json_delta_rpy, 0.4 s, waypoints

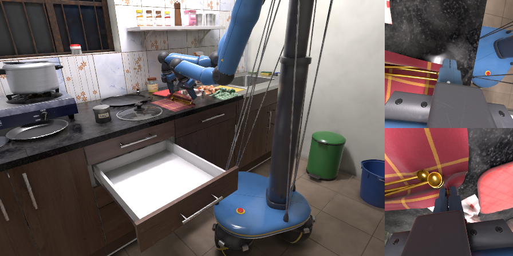R 573 -219 857, -8 -23 -97, 82 -56 7, 7. L 398 -112 852, -28 -41 -87, -83 56 0, 0. Base. Camera 61 1174 1182, 25 -90 -37, -97 -25 -4

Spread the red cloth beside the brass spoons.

{"right": {"position": {"x": 4.8, "y": 7.8, "z": -0.3}, "rotation": {"roll": -9.6, "pitch": 3.3, "yaw": -1.2}}, "left": {"position": {"x": 7.0, "y": 10.4, "z": -2.1}, "rotation": {"roll": -6.0, "pitch": 4.3, "yaw": -0.2}, "grip": 0.00}, "base": {"forward": 0.2, "left": 0.0, "turn_left": 0.0}}
